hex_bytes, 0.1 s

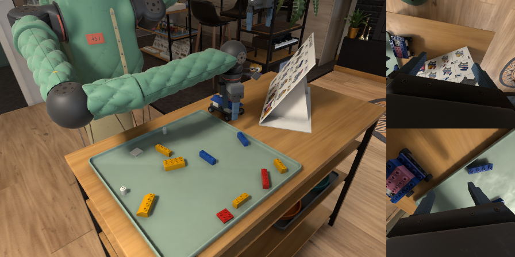R 119 471 822, 0 100 1, 28 0 -96, 80. L 282 258 1203, 0 100 0, 82 0 57, 110. Base. Camera 558, -2 55 83, 100 3 0

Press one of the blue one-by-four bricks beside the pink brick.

7D68628667E97FA84E46C800800800800800800000800800800
